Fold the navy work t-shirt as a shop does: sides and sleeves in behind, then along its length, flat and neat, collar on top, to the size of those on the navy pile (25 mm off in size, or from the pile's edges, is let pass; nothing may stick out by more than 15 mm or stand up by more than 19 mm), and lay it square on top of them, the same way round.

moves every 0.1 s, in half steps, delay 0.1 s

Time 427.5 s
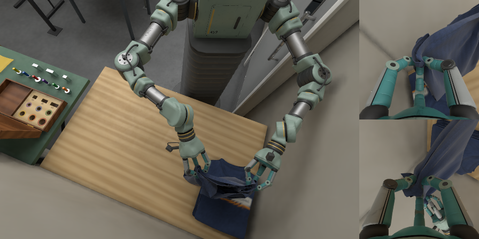C570 R534658251533556424576532556006t500486646i508505644m493506644e468630349 L583659239446526420416487553006t500513645i509493645m492497643e655640345

Le482552504
Le478552503
Le473554503
Le469554504
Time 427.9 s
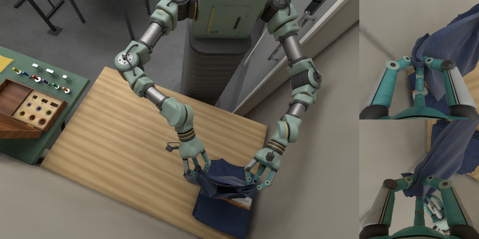C570 R534658251533556424576532556006t500486646i508505644m493506644e468630349 L583659239446526420416487553006t500513645i509493645m492497643e653649346

Le465554505
Le462552506
Le456550504
Le450548504
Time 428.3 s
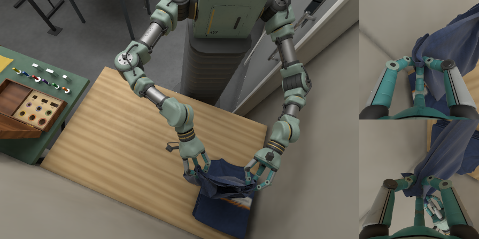C570 R534658250533556424576532556006t500486646i508505644m493506644e468630349 L583658239445526420416487553006t500513645i509493645m492497643e648658347

Le446546504
Le442542503
Le439538504
Le440532502
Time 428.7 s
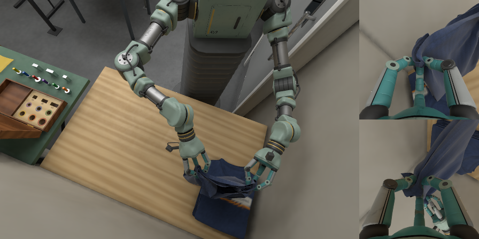C570 R534658251533556424576532556006t500486646i508505644m493506644e468630349 L583658239445526420416487553006t500513645i509493645m492497643e640666348

hold
hold
hold
hold
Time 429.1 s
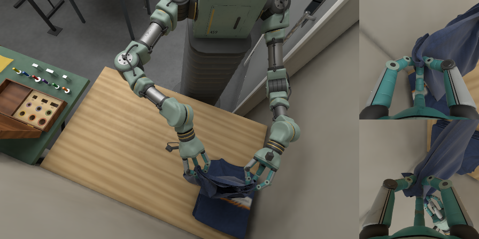C570 R534658250533556424576532556006t500486646i508505644m493506644e468630349 L583659239446526420416487553006t500513645i509493645m492497643e636669349

hold
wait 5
Le482500496
Le473504497
Le462508499
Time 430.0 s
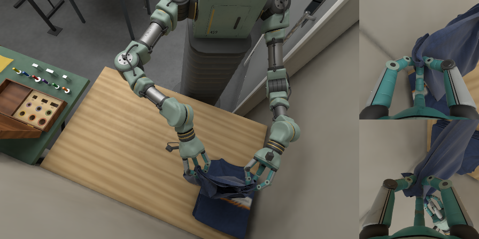C570 R534658250533556424576532556006t500486646i508505644m493506644e468630349 L583658239446526420416487553006t500513645i509493645m492497643e634669349

hold
hold
hold
hold
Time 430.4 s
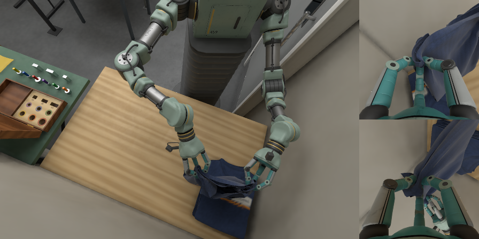C570 R534658250533556424576532556006t500486646i508505644m493506644e468630349 L583659239446526420416487553006t500512645i509493645m492497643e631670350

hold
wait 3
B500501499
B504507493
B510518481
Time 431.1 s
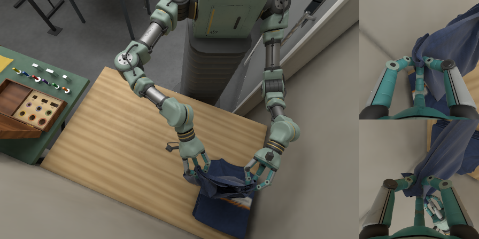C570 R534658251533556424576532556006t500486646i508505644m493506644e468630349 L582659239446526420416487553006t500512645i509493645m492497643e631670349

B515527471
B514526472
B508516484
hold
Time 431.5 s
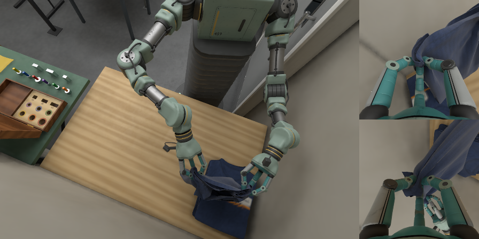C570 R532659247527556422580532551006t500486646i509505644m493506644e472630351 L579659232440526424420486559006t500513645i509493645m492497643e635670340

B500500499
B501500498
B501502496
R508500496 L508502496 B502503496
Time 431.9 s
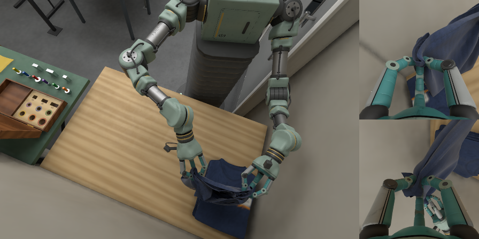C570 R528657249527555421581532550006t500486646i509505644m493506644e471630352 L576658234440526425421487559006t500513645i509493645m492497643e634671339

B502505496
B503506495
B503507494
B504507493
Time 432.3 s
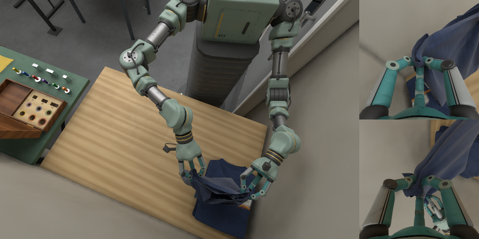C570 R530658247526556421581532549006t500486646i509505644m493506644e472630351 L577659231439526425421486560006t500513645i509493645m492497643e635670337

B504507492
B504507491
B504508491
B505509491
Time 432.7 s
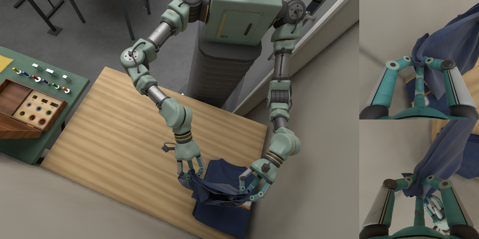C570 R527658247524555420582532547006t500486646i509505644m493506644e473630352 L574659230437526427423487562006t500513645i509493645m492497643e636670334

B505510490
B505510490
B505510490
B505510489
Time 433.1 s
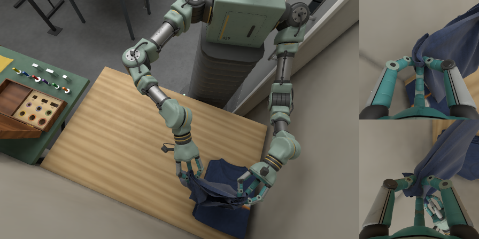C570 R527658246522556420584532545006t500486646i509505644m493506644e475630353 L573659228435526429425487564006t500513645i509493645m492497643e637670330

B505510489
B505510489
B506510490
B506510489
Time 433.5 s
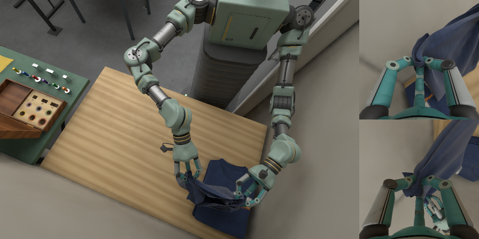C570 R524658246519556419585532542006t500486646i509505644m493506644e477630354 L570659226433526431427487567006t500513645i509493645m492497643e637670326

B505509490
B505509490
B505509491
B504509490
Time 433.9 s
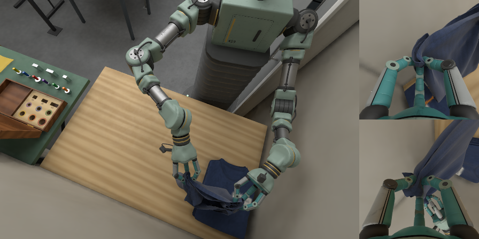C570 R523658245517556419586532540006t500486646i509505644m493506643e478630354 L568659223431526433429487569006t500513645i509493645m492497643e638670321

B504508491
B504507492
B504507493
B503506493
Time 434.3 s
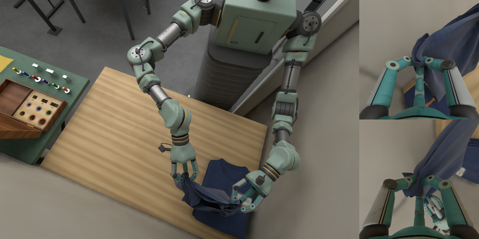C570 R521658244515556418587532537006t500486646i509505644m493506643e479630355 L566659222429526434430487570006t500513645i509493645m492497643e638670318

B503505494
B502505495
B502504496
B502503497
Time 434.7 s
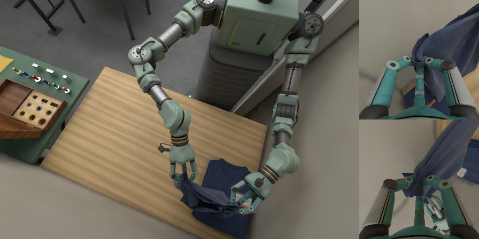C570 R520658244514556418588532536006t500486646i509505644m493506643e480630356 L564659221428526436432487572006t500513645i509493645m492497643e639670316

B501502498
hold
hold
hold
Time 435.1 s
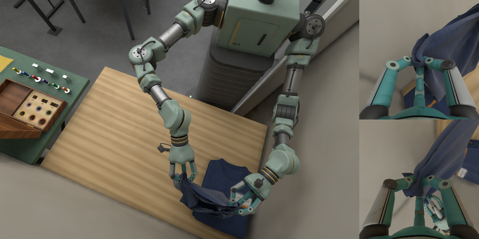C570 R520658244513556418588532536006t500486646i509505644m493506643e480630356 L564659220428526436432487572006t500513645i509493645m492497643e639670316

hold
hold
hold
hold
hold
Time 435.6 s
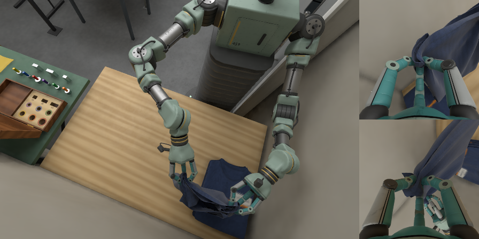C570 R520658244513556418588532536006t500486646i509505644m493506643e480630356 L564659220428526436432487572006t500513645i509493645m492497643e639670316

hold
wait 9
R509498499 L510496501497498501500
R518498496497498501500 L518494498496496501500
R534500487 L534496493493490502500
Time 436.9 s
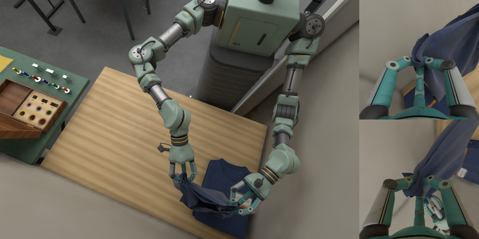C570 R520658244513555418588532536006t500486646i509505644m493506643e481630355 L565659220428525436431487572006t500513645i509493645m492497643e639671316

R548498477495496502500 L551496486489486502500
R564498469495494502500 L568498481483480505500
R574498464495492502500 L577498478481478506500
R578498464495494502500 L580498477481476506500
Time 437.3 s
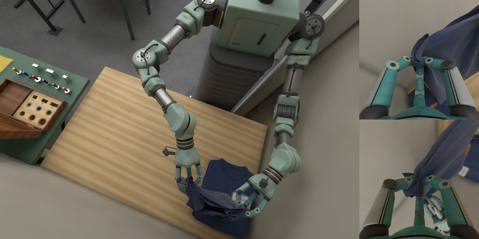C570 R530658238516553417586534538006t500486646i509505644m493506643e487631350 L575658217434518427425491565006t500513645i509493645m492497643e643675318

R580498466495494502500 L582498478481474506500e505530521
R579496468493494502500 L579498479479474505500e501530522
R578496470493494502500 L579500481481474506500e499528521
R576498471493494502500 L579498481481474506500e500526519
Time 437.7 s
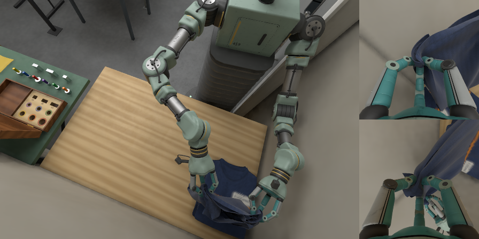C570 R541658233518551416585536540006t500486646i509505644m493506643e496632343 L587658213444509418417495556006t500512645i509493645m492497643e645681322

R575498473495496502500 L578496483480474508500
R570498476495496502500 L571498484483476507500
R562496481495496502500 L562498488483478507500
R547496487e545498482 L548498491488484504500
